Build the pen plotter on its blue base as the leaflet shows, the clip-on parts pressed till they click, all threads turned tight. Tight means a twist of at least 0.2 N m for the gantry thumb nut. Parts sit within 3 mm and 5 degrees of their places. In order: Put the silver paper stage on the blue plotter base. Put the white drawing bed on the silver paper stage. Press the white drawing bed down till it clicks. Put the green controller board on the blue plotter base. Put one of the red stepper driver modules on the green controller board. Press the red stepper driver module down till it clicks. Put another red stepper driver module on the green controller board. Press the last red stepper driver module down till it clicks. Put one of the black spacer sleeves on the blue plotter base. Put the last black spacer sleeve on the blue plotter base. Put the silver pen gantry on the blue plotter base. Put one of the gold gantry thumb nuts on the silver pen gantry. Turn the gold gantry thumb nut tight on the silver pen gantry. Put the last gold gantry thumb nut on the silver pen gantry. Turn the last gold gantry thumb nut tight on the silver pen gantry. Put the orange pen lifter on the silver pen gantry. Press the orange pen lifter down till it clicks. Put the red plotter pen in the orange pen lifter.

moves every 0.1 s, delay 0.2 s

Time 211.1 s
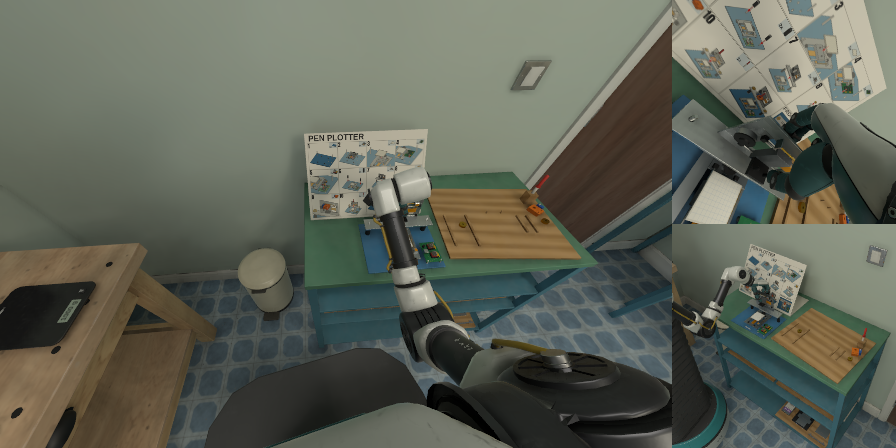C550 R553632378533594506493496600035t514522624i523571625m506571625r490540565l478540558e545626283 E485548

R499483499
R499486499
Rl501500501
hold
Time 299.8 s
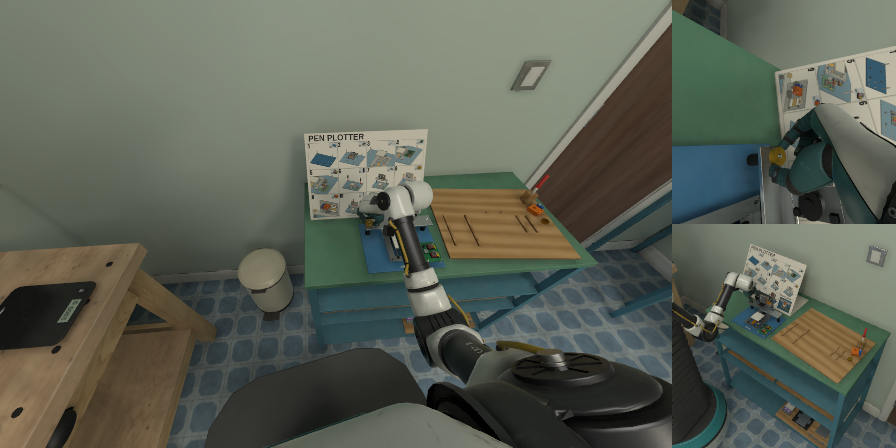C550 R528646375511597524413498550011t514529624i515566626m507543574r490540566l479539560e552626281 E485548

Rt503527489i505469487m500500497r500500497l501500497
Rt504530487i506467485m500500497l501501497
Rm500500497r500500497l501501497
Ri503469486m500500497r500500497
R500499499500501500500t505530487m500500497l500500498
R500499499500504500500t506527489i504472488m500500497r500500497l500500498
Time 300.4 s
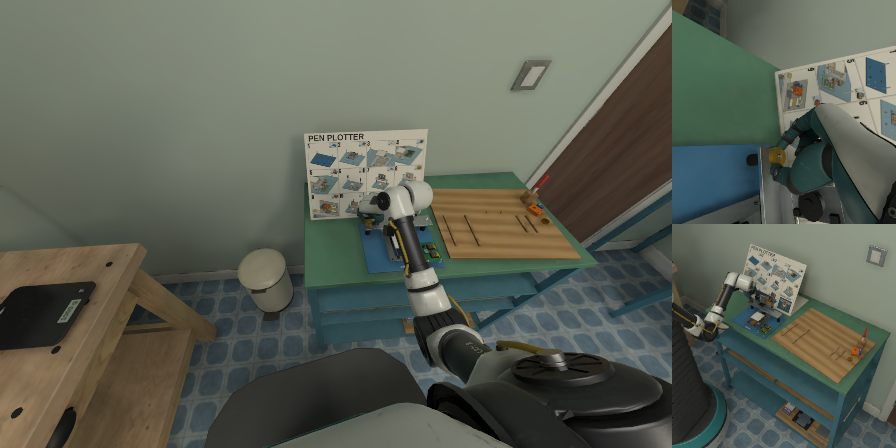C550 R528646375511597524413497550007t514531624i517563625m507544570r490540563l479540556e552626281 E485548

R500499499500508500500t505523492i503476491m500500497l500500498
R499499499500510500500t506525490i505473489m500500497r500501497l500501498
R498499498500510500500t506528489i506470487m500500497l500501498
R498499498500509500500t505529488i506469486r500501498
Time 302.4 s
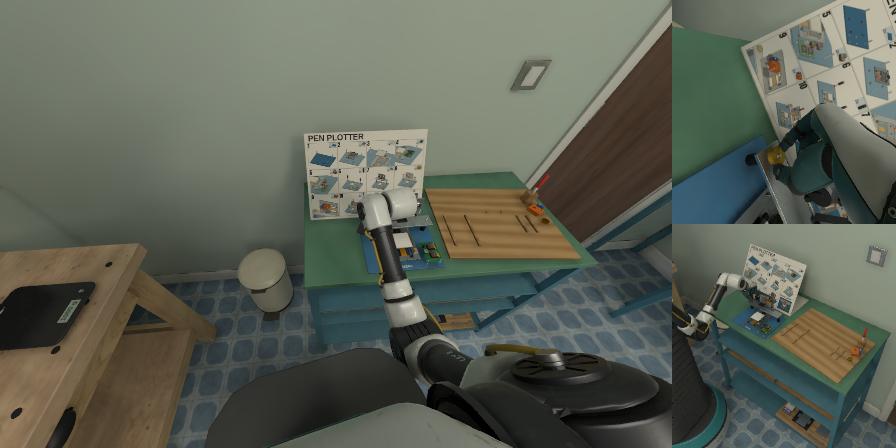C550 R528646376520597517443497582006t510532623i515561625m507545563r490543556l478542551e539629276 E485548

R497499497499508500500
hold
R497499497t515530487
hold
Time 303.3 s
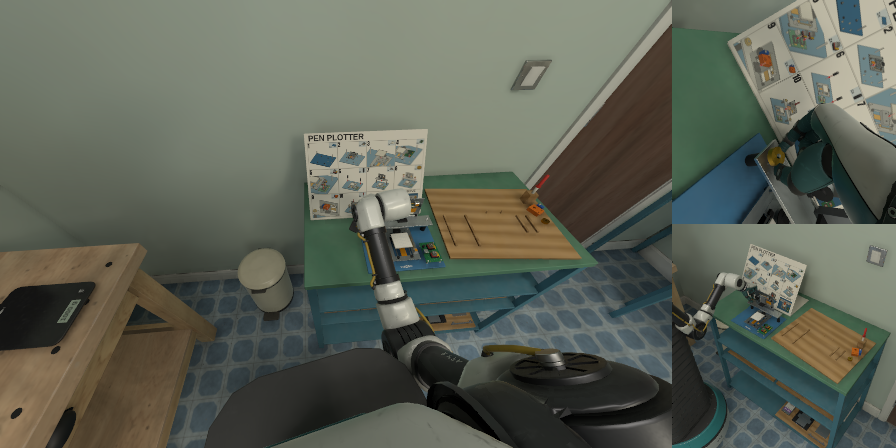C550 R529646376521596515453496588005t511533623i516561625m507545563r490543556l478542551e536630275 E485548

hold
hold
Rt506515495i502486495
Rt500499500i500500499
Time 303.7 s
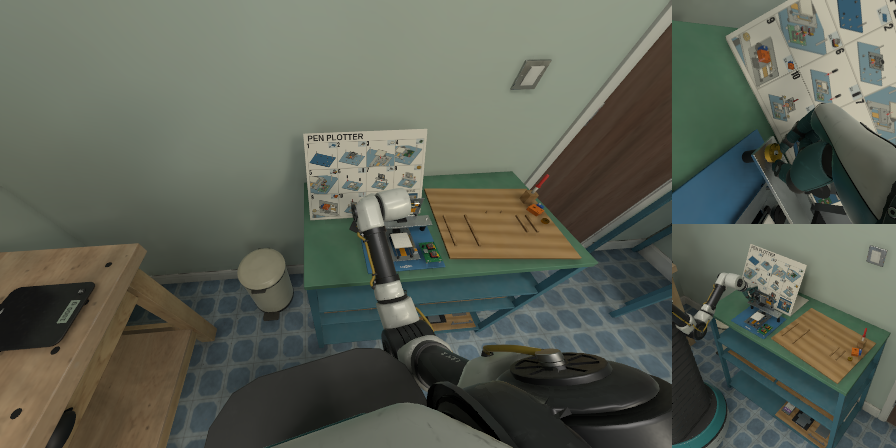C550 R530646376523596515453497588001t514535623i516558625m507545563r490543556l479542550e535629275 E485548

Rt500498500i500502500
Rt501496500i500504500
Rt503493500i500506500m500500502r500499502l500500501
Rt504492501i500507500m500497504r500498505l501498505
Rt505494501i500507500m500499507r500499504l500498504
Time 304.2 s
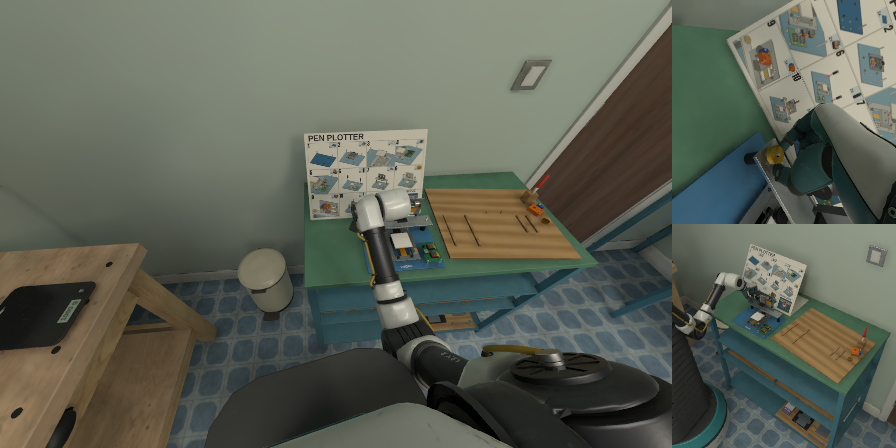C550 R529646376522596515454497589009t511530623i515564625m507545563r490543556l478542550e536629275 E485548

Rt504495501i500503500m499500506r500497504l501498506
R499499499500497500500i500499500m499501506r500498504l500499504
R497499497499491500500i500498500m499500505l501499504
R497498497500485500500m500500502l500500502
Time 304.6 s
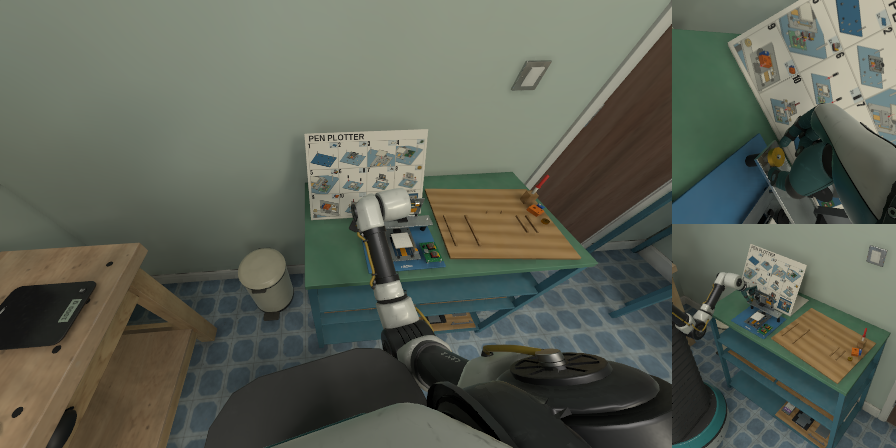C550 R529646376521597515453497588017t515525624i515570625m506543570r490540561l479539556e536629276 E485548

R499498497500483500500m500500502r500500502
R500498498500483500500t499501500l500500501
R500498499500483500500t498502500
R500498499500482500500r500501501
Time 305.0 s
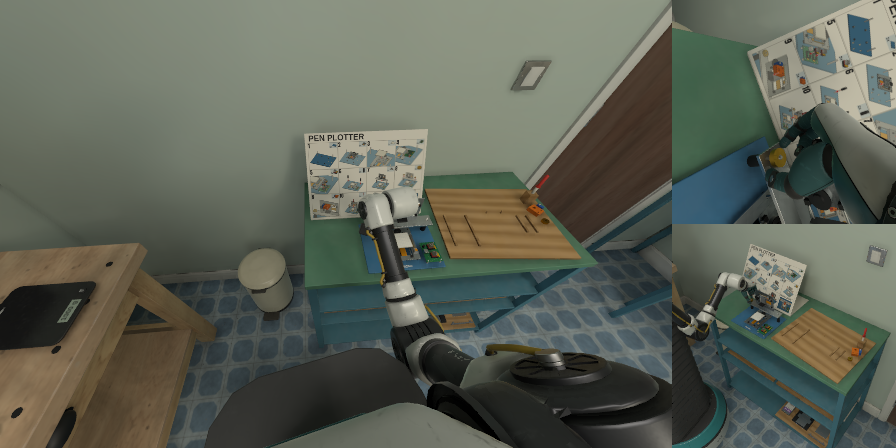C550 R528646375518597518436498577019t517522624i515569625m506543573r490539565l478539559e541629276 E485548

R501499499500482501500t498503500
R501499499500483501500
R501498499501483500500t499502500
R500498499501483500500t499501500
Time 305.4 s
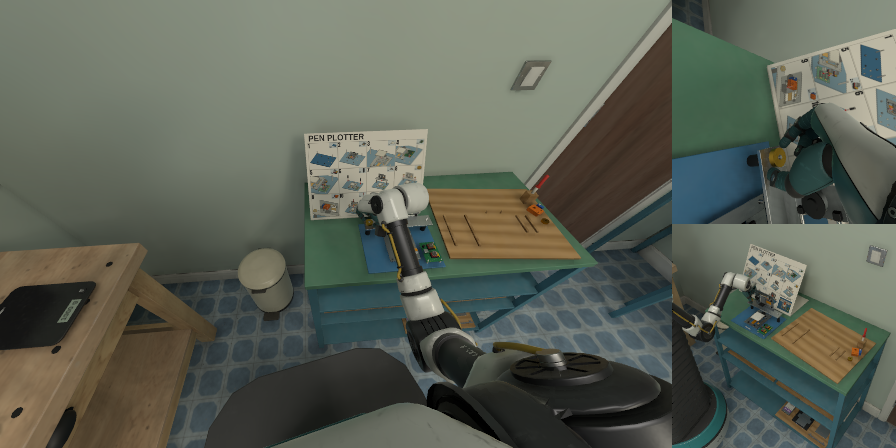C550 R528646375513597522418498558017t515525624i515569625m506543574r490540566l479539560e549628279 E485548

R500498499500483501500t499500500
R500498499500487501500t500499500
R500498499500493500500
hold
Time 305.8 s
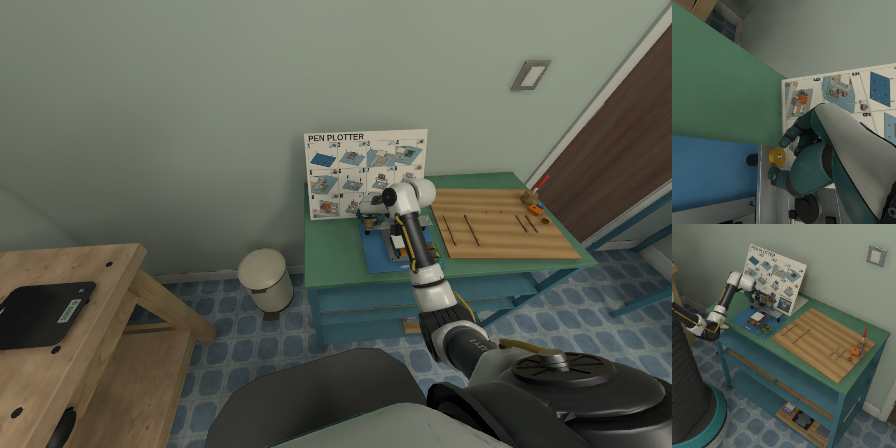C550 R528646375507596525407497536016t514526624i515569625m506543574r490540566l479539560e555625282 E485548

hold
R498498499500506500500
R498499499500511500500
R498499498500513500500
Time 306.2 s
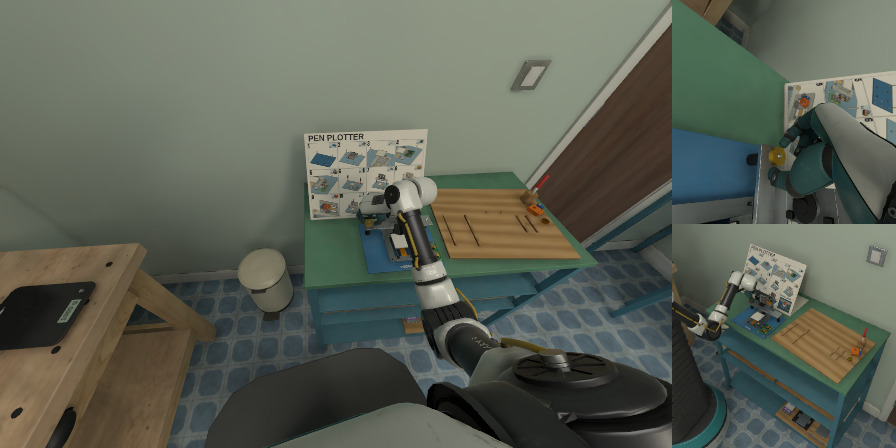C550 R528646375506597525406498533016t514525624i515569625m506543574r490540566l479539560e556624283 E485548

R499498499500512500500
R499498499500507500500t501500500
hold
hold
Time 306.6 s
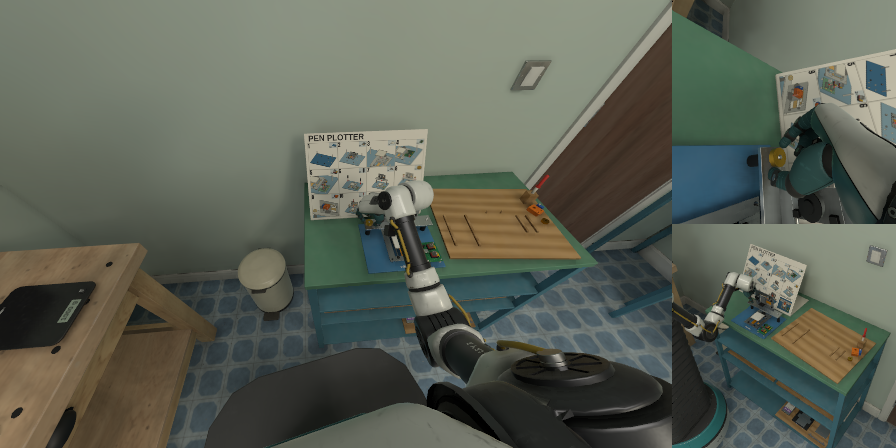C550 R528646375510597524413497549016t514525624i515569625m506543574r490540566l479539560e553626281 E485548

R500500499500501500500t500505500i499496500
hold
Rt500505500i500496500
R499500499t500505500i500495500
Rt500505500i501500500
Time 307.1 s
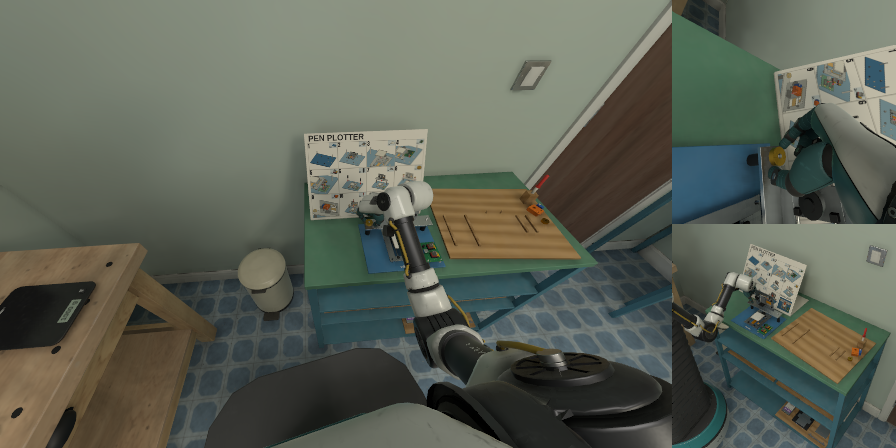C550 R528646375511597523414497550013t515527625i515567625m506543574r490540566l479539560e552626280 E485548

Rt501501500i500499500
Rt502512496i502487496m500500499r500500499l500500499
Rt504524491i504475491m500500497r500500497l501500497
Rt505532486i506469486
R499500499m500500497r500500497
Ri505470487m500500497r500500497l501501497
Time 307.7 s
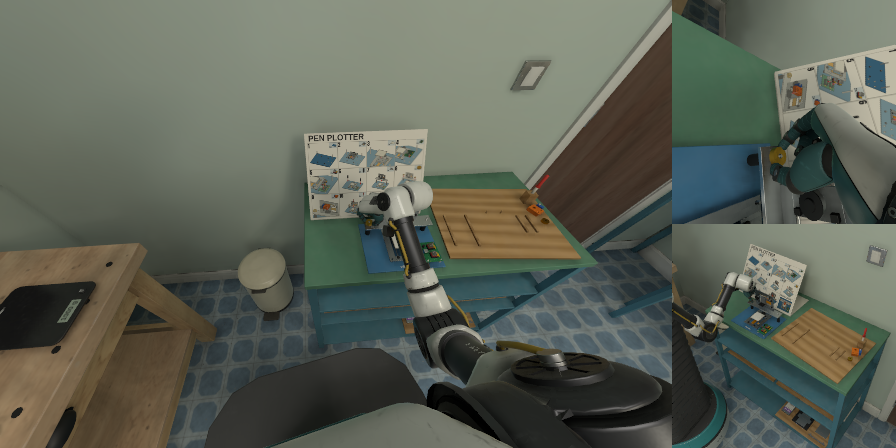C550 R528646375511597523414497550008t514531624i516564625m506543572r490540564l479539558e552626280 E485548

Rm500500497
Rm500500497r500500497
R499499499500504499500m500500497r500500497l500500498
R499499499500508499500
R498499499500509500500m500500497r500501497l500500498
R498499499500510500500
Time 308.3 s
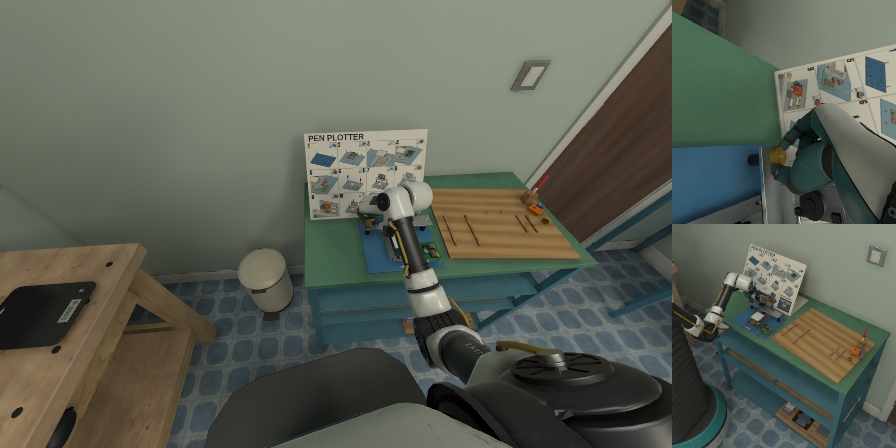C550 R528646375511597523415498552007t513532624i515564625m506543567r490540560l479540554e552627280 E485548

R498499498500510500500
R497499498500509500500m500501498r499501499l500501499
R497499498500509500500
R497499498500510500500
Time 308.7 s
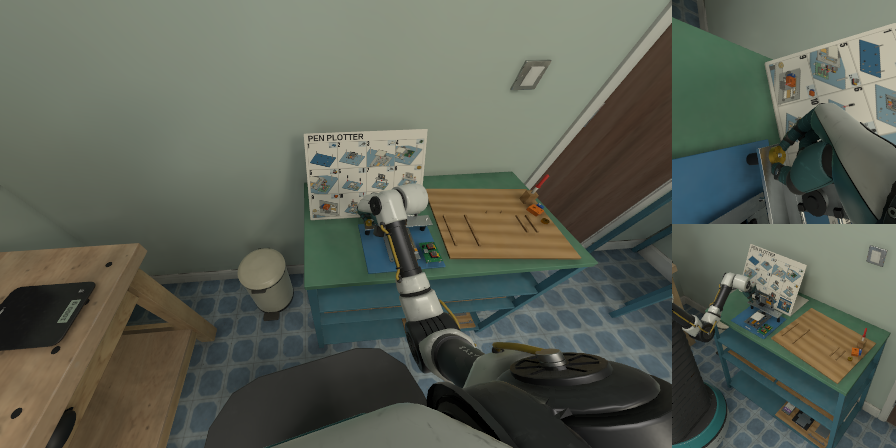C550 R528646375515597522423498564006t513532624i515563625m506543565r490541557l479540552e548628278 E485548

R497499498500510500500t509530487m500501499r500502499l500501499
R497499498500508500500
R498499498500505500500
hold
